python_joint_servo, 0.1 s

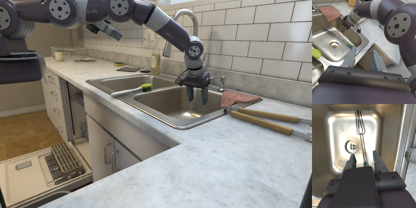R joints 30 80 -8 50 20 44 -54, 631 -452 191, 35 8 -93, 21 -98 -1, 52. L joints -46 1 39 98 127 25 56, 371 -236 438, 32 -80 -50, -83 -49 26, 45. Torso joints 791. Camera 23 -926 425, 59 73 -33, 78 -62 2
right.servo_j([0.516, 1.391, -0.139, 0.876, 0.354, 0.769, -0.949])
right.gripper.move(0.052)
left.servo_j([-0.798, 0.022, 0.678, 1.702, 2.225, 0.433, 0.972])
left.gripper.move(0.045)
torso.move(0.791)

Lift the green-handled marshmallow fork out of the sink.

right.servo_j([0.517, 1.391, -0.143, 0.881, 0.355, 0.769, -0.951])
left.servo_j([-0.800, 0.026, 0.672, 1.709, 2.235, 0.435, 0.962])
torso.move(0.766)
